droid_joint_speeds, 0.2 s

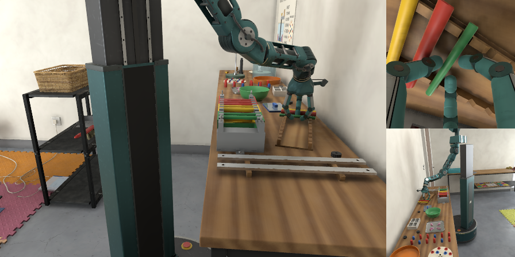R joints -69 31 50 42 -52 117, 198 521 31, -6 12 -99, 41 -90 -14, 26, tips 0 -21 152, 19 11 153, -19 11 153. Torso joints 767. Base. Camera 679 -504 355, -67 66 -33, 70 71 -1

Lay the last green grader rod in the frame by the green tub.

[-0.01, 0.01, -0.02, 0.00, 0.02, 0.00, 0.82, 0.000, 0.000, 0.000, 0.000, 0.000, 0.000, 0.000, 0.000, 0.000, 0.000, 0.000, 0.000, 0.00]
